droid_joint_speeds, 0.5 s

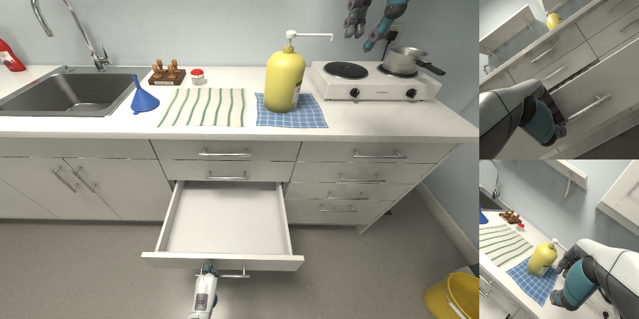R joints 138 65 -77 118 77 -78 45, 701 -257 1216, 17 3 -99, 97 16 17, 39, tips 21 28 153, 30 88 155, 6 88 154. L joints 22 42 -64 116 -70 -64 101, 413 96 524, 58 -3 -81, -81 1 -58, 5, tips 21 -39 153, 27 -64 154, 7 -65 154. Torso joints 367. Base. Head 0 46. Camera 237 0 1317, 69 0 -72, 0 -100 0

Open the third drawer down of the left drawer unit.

[0.00, 0.00, 0.00, 0.00, 0.00, 0.00, 0.00, 0.67, 0.000, 0.000, 0.000, 0.000, 0.000, 0.000, 0.000, 0.000, 0.000, -0.03, 0.01, -0.01, 0.03, 0.00, -0.02, 0.00, 1.00, 0.001, -0.003, -0.001, 0.000, 0.000, 0.000, -0.002, -0.003, 0.002, 0.000, 0.000, 0.000, 0.000, 0.00, 0.00]
